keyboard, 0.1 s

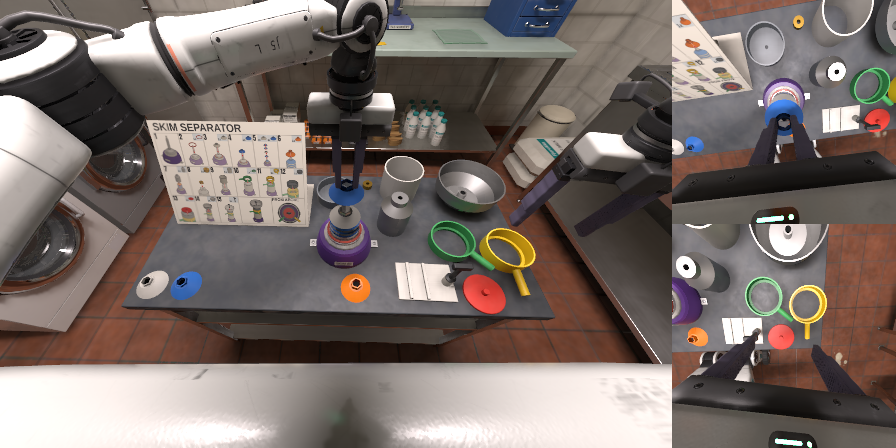R 399 339 244, 0 100 0, 98 0 -20, 104. L 23 329 347, 0 100 0, 100 0 -3, 24. Base. Camera 587, 0 81 58, 100 0 0

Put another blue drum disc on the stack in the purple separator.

L> f12 x6
